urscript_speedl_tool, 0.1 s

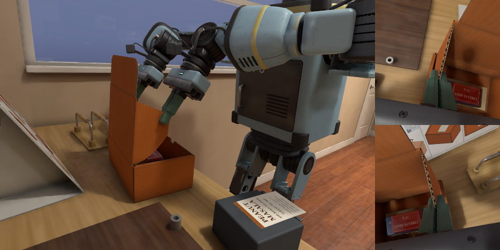R -165 154 706, -49 83 -28, -49 0 87, 2. L -45 147 521, -47 83 -30, -55 -1 84, 2. Base. Camera 346, 2 29 96, 100 -7 0

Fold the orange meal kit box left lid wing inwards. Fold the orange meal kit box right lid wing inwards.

speedl(in_tool([-0.106, -0.004, 0.014, -0.01, 0.83, 0.14]), a=5) # right
rq_move(255) # right
speedl(in_tool([-0.111, -0.006, 0.020, -0.06, 0.89, -0.22]), a=5) # left
rq_move(254) # left
set_base([0.000, 0.000, 0.00])
